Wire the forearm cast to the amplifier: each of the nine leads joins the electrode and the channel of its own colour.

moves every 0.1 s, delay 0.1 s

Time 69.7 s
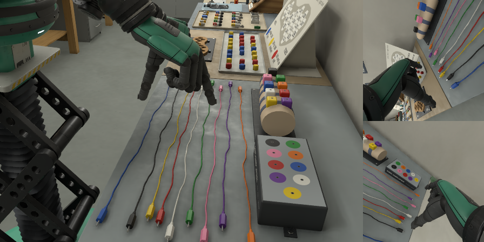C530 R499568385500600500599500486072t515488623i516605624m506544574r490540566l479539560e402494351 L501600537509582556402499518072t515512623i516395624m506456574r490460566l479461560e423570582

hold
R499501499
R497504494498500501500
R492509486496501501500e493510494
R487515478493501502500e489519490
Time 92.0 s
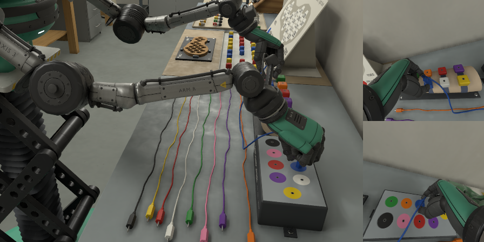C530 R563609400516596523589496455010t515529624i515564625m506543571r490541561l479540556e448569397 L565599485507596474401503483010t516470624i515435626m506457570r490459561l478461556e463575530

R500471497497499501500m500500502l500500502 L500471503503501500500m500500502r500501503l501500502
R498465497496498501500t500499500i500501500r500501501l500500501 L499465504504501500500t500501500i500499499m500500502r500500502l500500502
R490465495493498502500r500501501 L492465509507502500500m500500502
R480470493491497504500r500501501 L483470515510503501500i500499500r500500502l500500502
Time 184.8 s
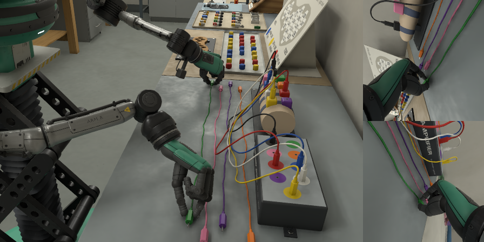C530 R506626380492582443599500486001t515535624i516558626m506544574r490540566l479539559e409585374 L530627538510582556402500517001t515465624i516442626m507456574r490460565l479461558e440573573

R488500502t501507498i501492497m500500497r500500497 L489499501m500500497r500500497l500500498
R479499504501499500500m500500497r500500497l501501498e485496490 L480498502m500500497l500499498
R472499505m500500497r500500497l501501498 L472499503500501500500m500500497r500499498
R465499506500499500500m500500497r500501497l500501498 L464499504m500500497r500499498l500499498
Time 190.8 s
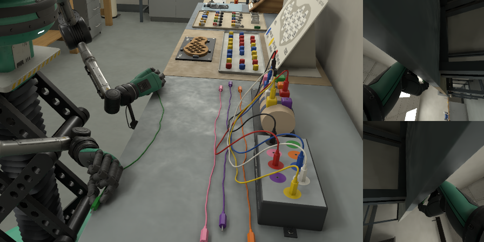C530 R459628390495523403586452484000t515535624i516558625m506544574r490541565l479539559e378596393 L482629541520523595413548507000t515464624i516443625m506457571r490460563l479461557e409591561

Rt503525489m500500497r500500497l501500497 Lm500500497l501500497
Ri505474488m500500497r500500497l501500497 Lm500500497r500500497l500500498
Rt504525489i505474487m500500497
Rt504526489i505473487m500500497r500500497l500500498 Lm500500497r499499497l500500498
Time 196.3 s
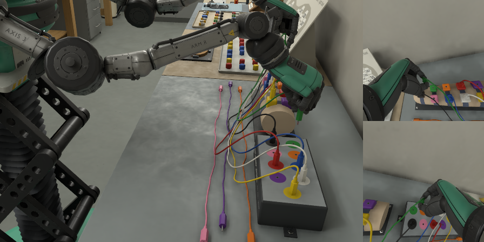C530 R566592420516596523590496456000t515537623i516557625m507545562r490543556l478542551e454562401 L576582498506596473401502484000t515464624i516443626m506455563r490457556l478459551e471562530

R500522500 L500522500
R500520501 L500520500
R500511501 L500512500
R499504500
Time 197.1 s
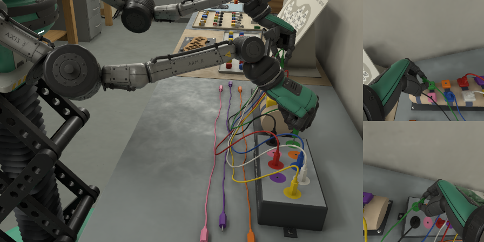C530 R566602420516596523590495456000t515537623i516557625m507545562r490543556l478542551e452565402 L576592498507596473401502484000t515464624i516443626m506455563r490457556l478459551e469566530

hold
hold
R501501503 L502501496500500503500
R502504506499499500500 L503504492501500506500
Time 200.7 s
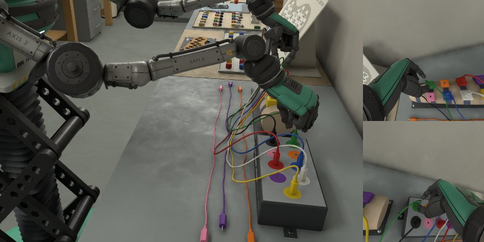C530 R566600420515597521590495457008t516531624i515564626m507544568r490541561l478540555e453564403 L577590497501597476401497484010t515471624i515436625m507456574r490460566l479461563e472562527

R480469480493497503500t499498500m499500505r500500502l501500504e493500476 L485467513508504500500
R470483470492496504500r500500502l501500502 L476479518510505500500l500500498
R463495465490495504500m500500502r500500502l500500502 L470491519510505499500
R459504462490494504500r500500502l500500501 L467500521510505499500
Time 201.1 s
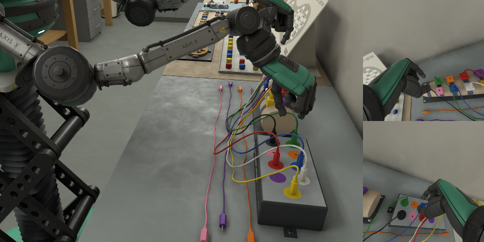C530 R557589411510599511592495461011t515529624i515565626m506544573r490541563l479539559e451564395 L570578503501599487401500489011t515472624i515435625m507456574r490460566l479461560e472561532

R459505461490494505500r500500502 L467501521511505500500e484517528
R459505461490495505500 L467501522511506500500
R459505461489495505500 L467502521511506500500
R459506462489495505500 L468503520511506500500
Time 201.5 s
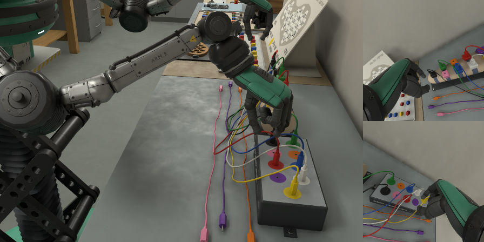C530 R541591395505600497595494469011t515528624i515565626m506544574r490540565l478539560e440570381 L557579512502600501400502497011t515472624i515435625m507456574r490460566l479461560e465569543

R459507462489494505500 L470506519512506500500
R459511462489494505500 L471512518513506500500
R461516464488494506500 L472519517513506500500
R467522469490495505500 L473531516511505500500
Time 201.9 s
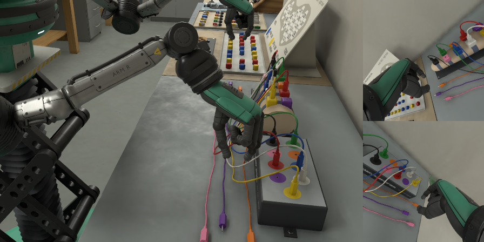C530 R524594380500598482597496477011t515528624i515565626m506544574r490540566l478539560e425571368 L545582520504598518400503505011t515472624i515435625m507456574r490460566l479461560e457573552

R474527476492496504500e470496481 L477542515508504500500
R481531483494497503500 L485551511506503500500
R488531489495498502500 L492553505505503500500
R493529493496498502500 L497549502505502500500
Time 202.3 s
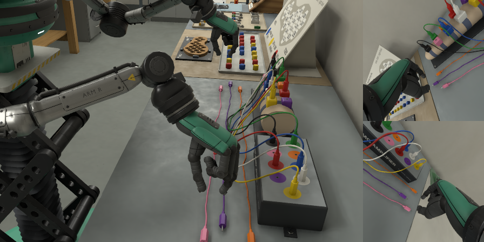C530 R514605370496596471599499483011t515528624i515565626m506544574r490540566l478539560e413570360 L537599525505596528401502511011t515472624i515435625m507456574r490460566l479461560e445579561

R495525494496498502500 L498542501504502500500
R495520496 L498534500503502500500
R496514497498499501500 L498526500502501500500
R497508499 L499514500
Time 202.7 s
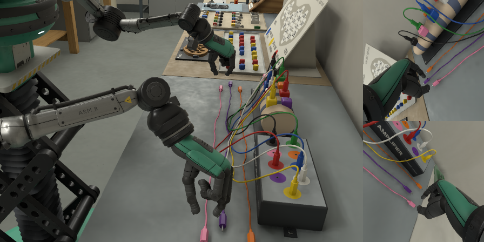C530 R512615368495594467599500485011t515528624i515565626m506544574r490540566l478539560e410572360 L536615526506594533401501514011t515472624i515435625m507456574r490460566l479461560e440582561

hold
hold
hold
R500508500500499500500 L500507500500502500500
R499516501 L499515500500503499500
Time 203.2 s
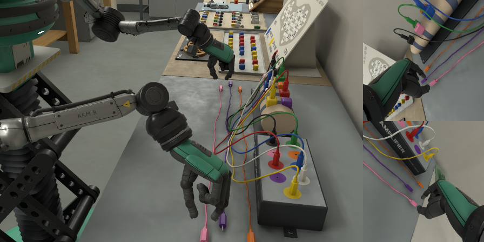C530 R512616368495594466599500485011t515528624i515565626m506544574r490540566l478539560e410572360 L536617526506594534401501514011t515472624i515435625m507456574r490460566l479461560e439583561

R499520501 L499520500
R499517501500500499500 L499517500500501500500
R500513500 L500514500
R500511499 L500510499
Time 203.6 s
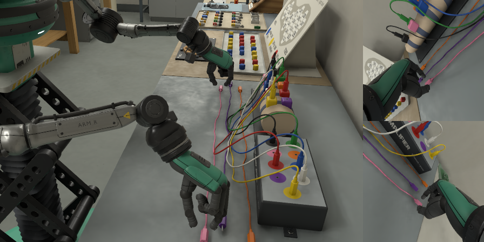C530 R512623368495594466599500486011t515528624i515565626m506544574r490540566l478539560e409574362 L536624526508594533401502517011t515472624i515435625m507456574r490460566l479461560e437584561

R500508500 L500508500
R500506500 L500505500
L500503500
hold
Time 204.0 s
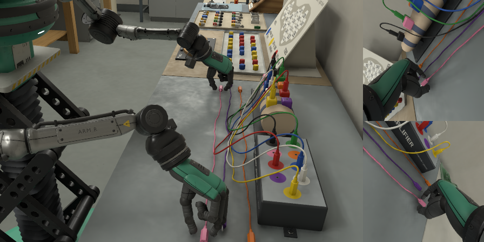C530 R512626368496594466599500486011t515528624i515565626m506544574r490540566l478539560e408575362 L536627526507594533402502517011t515472624i515435625m507456574r490460566l479461560e437585560

hold
Rt500503500i500496500 Lt501497500i500502500
Rt500505500i501494500 Lt501495500i500504500
Ri501494500 Li500504500
Rt500505500i501493500 Lt501495500i500505500
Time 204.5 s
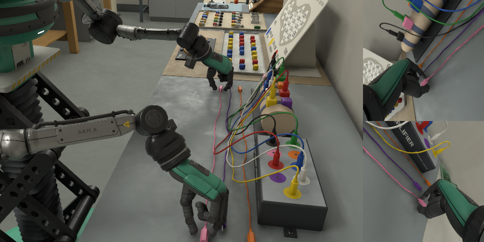C530 R512626368496594466599499486008t515531624i515563626m506544574r490540566l478539560e408575362 L535627525507594533402502517009t514470624i515436625m507456574r490460566l479461560e437585560

Rt500504500i501493500 Lt501495500i500505500
Rt500504500i501492499 Lt501495500
Rt500501499i501495498 Lt501495500i501505500
Rt500506498i501492497m500500499l500500499 Lt501497499i500503499
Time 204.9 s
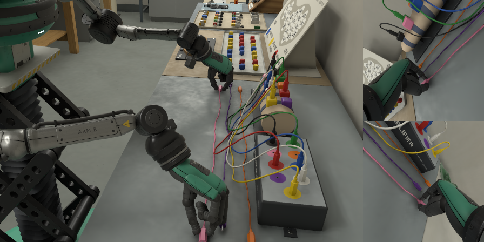C530 R512626368496594466599499486002t515534625i516559627m506544574r490540566l478539560e408575362 L536627525508594533402502517003t514467625i516441626m507456574r490460566l479461560e437585560

Rt501508497i501491497m500500497r500500497l501500497 Lt502493497i501507497m500501498r500500499l500500498
Lt502492497i501507497m500500497r500500497
R498501500m500500497r500500497 L498501501t502491498i501508498l501500497
R491500502m500500497r500500497l500501498 L491499501m500500497r500500497
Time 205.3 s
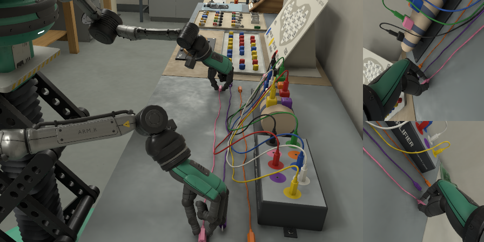C530 R512626368496594466599499486001t515535624i516557626m506544572r490540563l479539557e408575362 L536627526508594533402502517001t514465624i516443625m507456573r490460565l479461558e437585560

R482499503500499500500m500500497 L482498502500501500500m500500497r500499497l501500498
R472499505 L472499504
R464499506500499500500m500500498r500501499l500500499 L463499505t501493498m500500497l500499498e475495522
R455499508500499501500 L454499506m500500497r500499498
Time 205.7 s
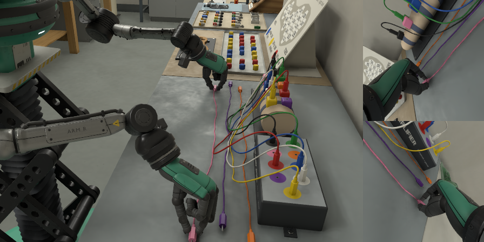C530 R507626369496594466599499487000t515535624i516557626m506544569r490540561l479540555e403573360 L531627526508594533402502518000t515464625i516442626m507456570r490460561l479461556e432585564

R449499509500498501500 L448500506501501500500
R446500510e465467479 L445501506t500492498i501508498l500499499
R445500510500498500500 L444500506
R446500509 L445500507500501501500t501492498
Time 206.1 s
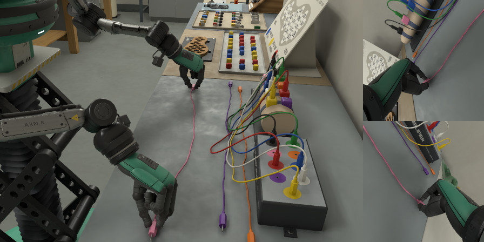C530 R489626372497594466599500489000t515535624i516556626m506544568r490541560l478540555e389564352 L513627528509594533402503519000t515464624i516443626m507456567r490459560l479460554e418581574

R449500509500499500500 L448501506i501508497
R456500508500499501500 L455501505
R464501507500498501500 L463501504e479479516
R474501505 L473502504
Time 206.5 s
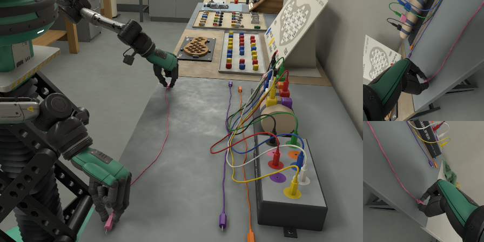C530 R466626376498594466600499491000t515535624i516556626m506544568r490541560l478540555e382546345 L489626531509594533402502521000t514463625i516444626m507456567r490459559l479459554e404572583

R482502503t501505499i501495498 L482502503t501494498i501506498
R490502501t500502500i500498500 L490502501500500500500t500498499i500502499
Rt500499500i500501500 Lt500501500i500500499
Rt500498500 Lt500502500i500499500
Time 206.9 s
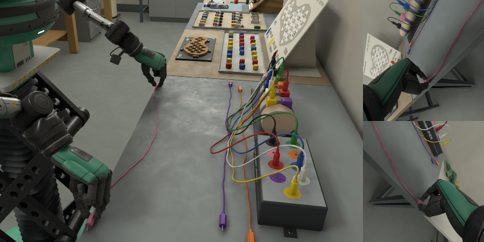C530 R458626378498594466600499492000t515536624i516557626m506544568r490541560l478540555e384536343 L481626532509594533402502520000t514463624i516443626m507456567r490459559l479459554e399566587

Rt500497500i500501499 Lt501503500i500499500
Rt500497500i500502500 Lt501503500i500499500
Rt500494500i499507499m500500501r500500501l500500501 Lt500506500i499495499m500500501r500500501l500500501
Ri499508499m500499503r500500502l500500502 Lt500506500i499494499m500500502r500500502
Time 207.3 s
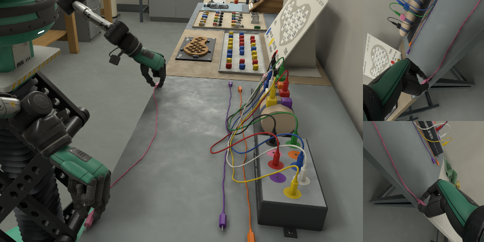C530 R458626378498594466600500492003t515533624i516559626m506544568r490541560l478540555e384536343 L480627532509594533402502521003t514466624i516440626m507456567r490459559l479459554e399566587

Ri499508499m500499504r500499504l500499504 Lt500504500m500499504r499500503l500501502
Rt500500501i499505500m500499504r500499504l501499503 Lt501501500i500498500r499500503
R501499500499500499500t500501500i500501500m500500502l501499502 L500500500501500499500m500500502r500500503l500500502
R500500501493502496500t500501500i500498500m500500502r500500502l501500501 L499501500506498495500m499500502r500500502l500500502
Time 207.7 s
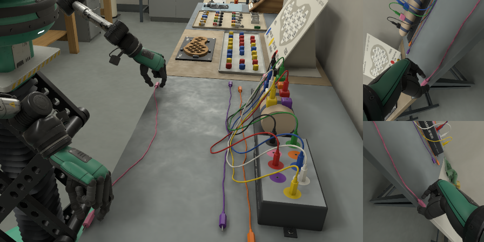C530 R458626378497594466600500492012t515528624i515567625m506543571r490540564l478539558e384536343 L480627532509594533402502521011t514471624i515435625m507455570r490459562l478460556e399567587

R499502502487504493500m500501502l500500501 L499502500510496490500r500500502
R497503504484506491500 L498502499512494487500m500500502
R498502503483506490500 L498502498513494486500m500500502l500500501
R498502503483506490500 L498503498514494486500r500501501
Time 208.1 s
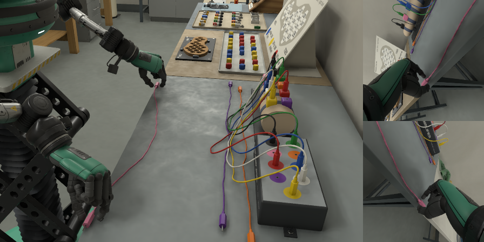C530 R458627378502590456599493489010t515529624i515565625m507543573r490540566l479539559e378550347 L481627532516590541402509518011t515471624i515435625m506455571r490459564l478460558e396572582

R499503503483506490500 L499503498514494487500
R499503503483506490500 L499503498513494487500m500501501r500501501l501501501
R499503503483505490500 L499503499513494486500
R499503503483505490500 L499503499513494486500
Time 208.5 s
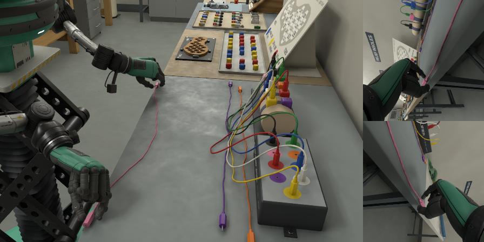C530 R457627378509576436596476484010t515529624i515565625m507544574r490540566l479539559e373567357 L480628532527576559404525513010t515471624i515435625m506456573r490460565l478460558e393581573

R500502503483505490500 L499503499513494486500
R500503502484506490500 L499503498513494487500
R500503502485505491500 L499503499513495488500
R499502501490504494500 L500501499509496492500
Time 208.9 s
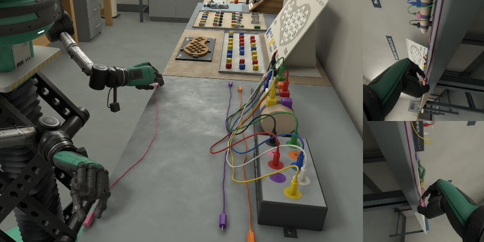C530 R457627378513556418589457485010t515529624i515565625m507544574r490540566l479539559e373578366 L480628531536556575410543511010t515471624i515435625m506457574r490460566l479461559e393587565

R500500501
R500500500499500500500 L500500500500500499500
R500500500
hold
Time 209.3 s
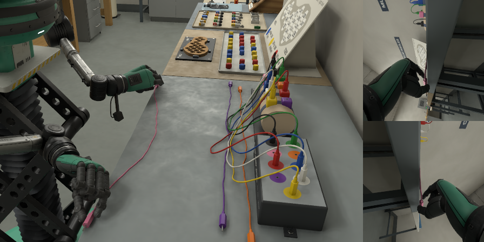C530 R457628379512547413586451486010t515529624i515565625m507544574r490540566l479539559e373582370 L480628531537547580413549511010t515471624i515435625m506457574r490460566l479461559e394589562

hold
R501501501494504501500 L500501498507496500500
R502503501487509502500 L501502497514492499500
R503504502483511503500e511524529 L502503496517490498500
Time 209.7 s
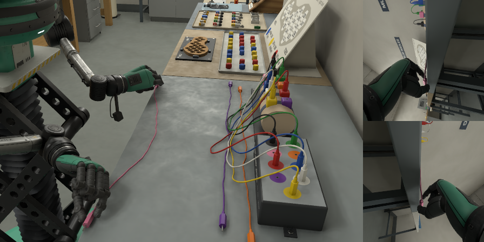C530 R457628379511545411586451486010t515529624i515565625m507544574r490540566l479539559e374583371 L480628531536545581413549512010t515471624i515435625m506457574r490460566l479461559e394590561

R503503501483510503500e505522532 L502502497517490498500
R502502501488508502500e500516527 L501502497512493499500
R500501500493505501500 L500501498507496499500
L500500500503498500500
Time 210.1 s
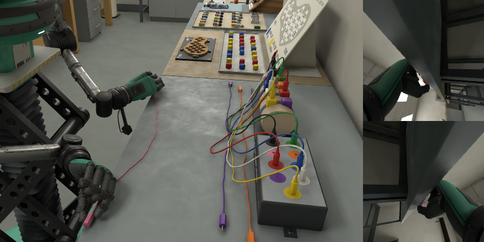C530 R458628379497525403586451484010t515529624i515565625m507544574r490540566l479539559e376591382 L480629530526525593413548512010t515471624i515435625m506457574r490460566l479461559e398596551

hold
R500500500
Rt500502500 Lt500498500i500501500
Rt500504500i500497500 Lt500496500i500503500
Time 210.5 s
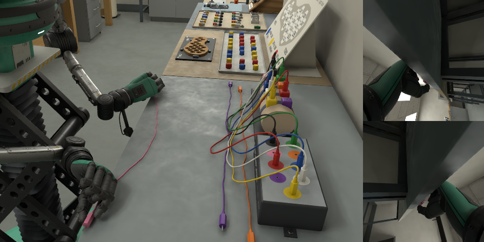C530 R458628379495523403586451484010t515529624i515565625m507544574r490540566l479539559e377592384 L480629530525522594413548511010t515471624i515435625m506457574r490460566l479461559e398596549

Lt500496500
Rt500504500 Lt500496500i500504500
Rt500504500i500497500 Lt500496500i500504500
Lt500496500i500504500
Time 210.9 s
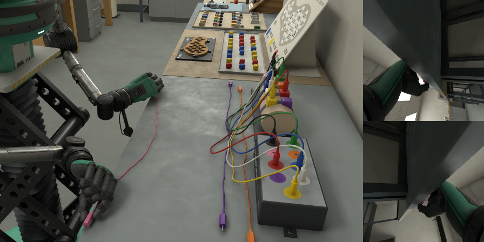C530 R458628379495523403586451484004t515534624i515562625m506544574r490540566l479539559e377592384 L480629530525523594413548511004t515466624i516438625m506457574r490460566l479461559e398596550

Rt500502500i500497500 Lt500496500i500504500
Rt500499500i500497501 Lt501496499i501504499
R500500500i500496501 Lt501488495i502512495m500500498r500499498l500500498
Rt501507498i501495498 L500500500t502480492i503519492m500500497r500500497
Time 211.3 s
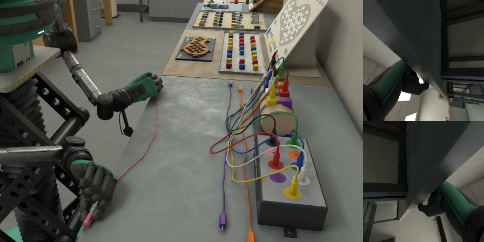C530 R458628379495523403586451484003t515534625i515560626m506544574r490540566l479539559e377592384 L480629530525523594413548511001t515464625i516441626m506457574r490460566l479461559e398596550

Rt502519494i503484493m500500497r500500498l500501498 Lt503478491i504520491m500500497l501500497
Rt503529488i505475487r500500497l501500497 Lm500500497r500500497
Rt503530486i505474486m500500497l501501497 Lt503482493i503516493m500500497r500500497l501499498
Rt504530486i505473486m500500497r500500497l501501497 Lt504482493i499519492m500500497l501499498
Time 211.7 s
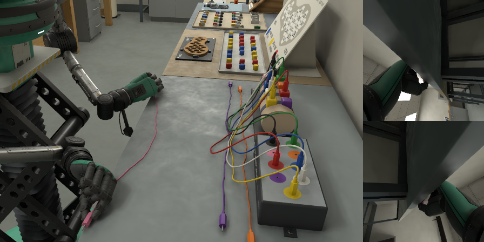C530 R457628379495523403586451484000t515537624i516558625m507544572r490540564l479539557e377592384 L480628530525522594413548511000t513461623i521442625m506456570r490460562l479461556e398596550

Rm500500497r500500497 Lt506480492i499522490m500500497r500500497l500500498
Rm500500497l500500498 Lt506487495i501515494m500500497l500500498
Rt506529487m500500497r500500497l500500498 Lt506489497i502512496m500500497r500499497l500500498
Lt506488496i498514494m500500497r500499497l500499498
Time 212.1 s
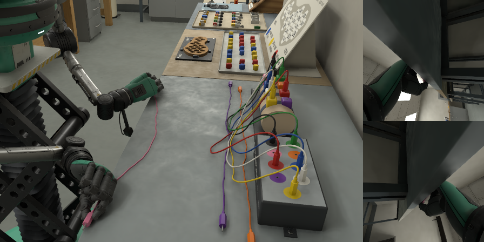C530 R458628379495523403586451484000t513538624i517558625m507544568r490540561l479540555e377592384 L480629530525522594413548511000t513462623i519441625m506456566r490460559l479460554e398596550

R500495501504499500500t507529487m500500497r500501497l500501498 L500495499496501501500t505488496i500512496l500499498
R500486503512498499500 L499486498488502502500m500499498r500499498
R502477506518498499500i504473487m500500497l500501498 L500476495482502503500l500499499
R506473509520497498500t507529486m500501498r499501498 L503469492480502504500t502487496m500499499r499498499e495494512
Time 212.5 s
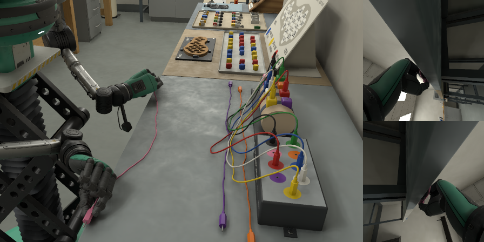C530 R458625379497533406586452481000t513538624i517558625m507544565r490541558l479541552e375591382 L480626530526532591412547508000t517463624i516441625m506456563r490459557l478459551e397595551

R511472511520497498500 L509464490480503504500t501484494i502515494
R516472512520497498500 L513461489480503504500t501486495i502514495
R519472513520498498500t508529486m500500499r500502499 L515460488480503504500t501488496i502512496
R520471513520497498500 L516460487480503504500t501488496
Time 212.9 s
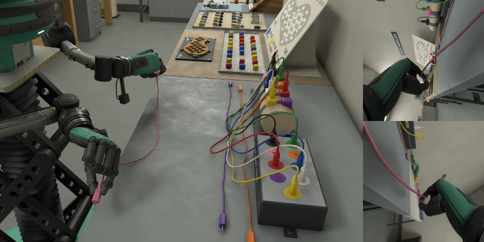C530 R462617384501555416586456472000t514538624i517558625m507545563r490542556l478541551e373589379 L483614526526555579410543499000t517463624i516441625m507455563r490457556l478458551e396594554

R521472514520497498500 L517461487481503503500
R523474514520497498500 L519464487481503503500
R526476515520497498500 L523467487480503504500
R529477515521497498500 L527470487480503504500e530509473
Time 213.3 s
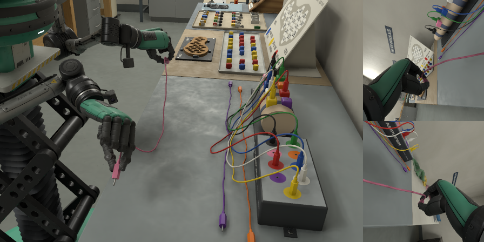C530 R471605391506578438586464463000t516538624i517559625m507545563r490543556l478541551e377591382 L491598519524578558407536491000t517463624i516441625m507455563r490457556l478458551e400597549

R534479517521497498500 L531473487480503504500e536507471
R539481519521498498500 L534476486480503504500e544502478
R544483520520497498500 L537479485479503504500e548497483
R547484521520497497500 L540482485480503504500t500485495i503516494e550492491
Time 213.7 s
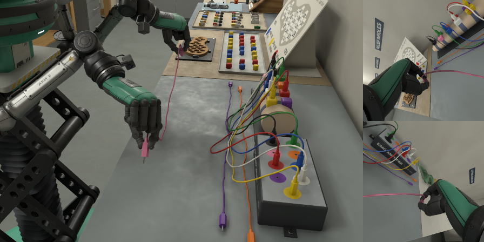C530 R486598399509592463587474457000t516538624i517559625m507545563r490543556l478541551e390596390 L504588513521592533405527486000t517463624i516441625m507455563r490457556l478458551e414599538

R549486522520497497500 L543486485480503504500t500482493i503519492e548488495
R550488523520497498500e547495517 L545487484480503504500t501479491i504521490e546485498
R550489522520497498500e546487501 L545488485479502503500t502476490i505524489e541483500
R549491520520498497500e542484493 L544490486479502503500t503473488i505526488e535483498
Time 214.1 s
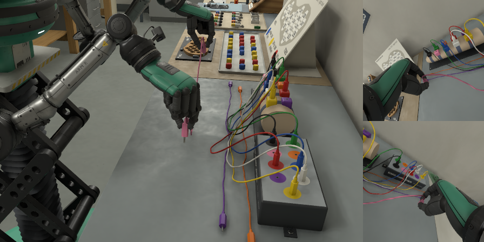C530 R506593409513599490588484455000t516538624i517559625m507545563r490543556l478541551e409597399 L521583505515599506403516483000t516463624i516442625m507455563r490457556l478458551e434595535

R546493517519498497500e536483491 L541493487481502503500t503472487i505527487e530484500
R542496515517498498500e530484495 L538496489484502503500e525485498
R536499512513498498500e524485494 L533498492487502502500i505527486e520487499
R530501509510499498500e518488496 L526501494490501501500e513490499
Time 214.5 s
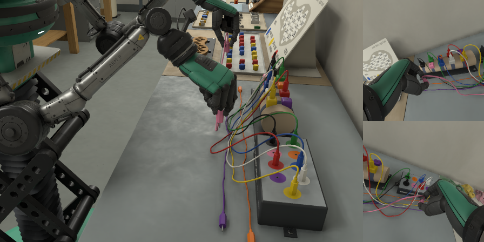C530 R524590417515598515589493455000t516538624i517559625m507545563r490543556l478541551e424590397 L537580500510598482402507483000t515462624i517442625m507455563r490457556l478458551e447588534

R520503505507500499500e511493498 L516503496493501501500e508495500
R509502502t504528486 L507502499
Lt504479492i503521491
L500500500500499499500t504488495i502513495m500499499r500499499
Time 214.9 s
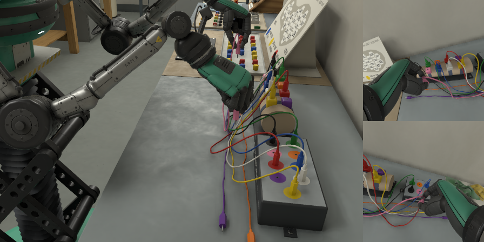C530 R531590420516596523589496456000t516538624i517559625m507545563r490543556l478541551e430587396 L543581498508596474401504484000t514462624i517442625m507455563r490457556l478458551e451585534

Lt504489496i501512496
L500500500t504488496
hold
hold
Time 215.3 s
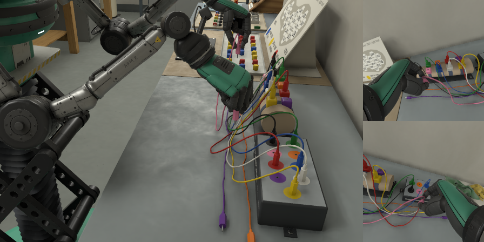C530 R531591420516596522589495455000t516538623i516559625m507545563r490543556l478541551e430587396 L543581498509596474402505483001t516463624i516442625m507454562r490457555l478458551e451586534

hold
hold
hold
hold
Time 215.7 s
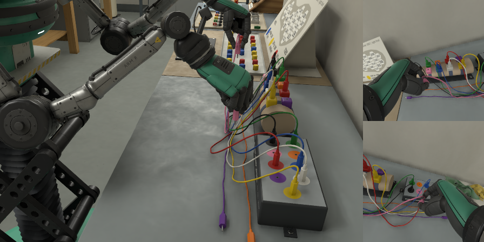C530 R531591420516596522589495455000t516538623i516559625m507545563r490543556l478541551e429587396 L543581498509596474402505483001t516463624i516441625m507454562r490457555l478458551e451586534

hold
R508502503 L505502501
R518505507e512492500 L512505502
R527507510500500499500e518486498 L520507503
R532509508e520483495 L525509504
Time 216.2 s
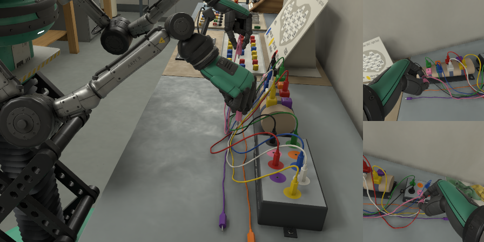C530 R532591420516596522589495455000t516538623i516559625m507545563r490543556l478541551e432585397 L544581498509596474402505483001t516463624i516441625m507454562r490457555l478458551e452585534

R532511502e519482495 L529510503
R529512494499500499500e515485497 L530511502500500500500t502485495i502516494m500501501
R524511487 L530510501t502482493i503518492
R521511484500500499500 L528511501t503479491i504521490e514486500
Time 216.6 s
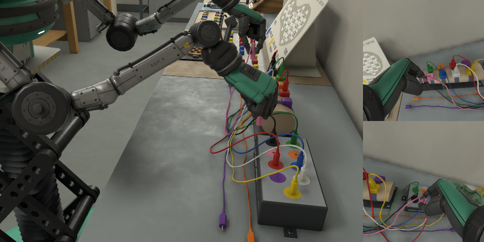C530 R546596422517596522589495455000t516538623i516559625m507545563r490543556l478541551e439579395 L556586500508596474401504484000t516463624i516441625m507454562r490457555l478458551e457581532

R516511485 L523512501t503476490i504524489e511488502
R511511487 L518511501t504473488i505526488e508490505
R505508489 L510508500t504472487i505527487
R499504488 L504504500i504527486
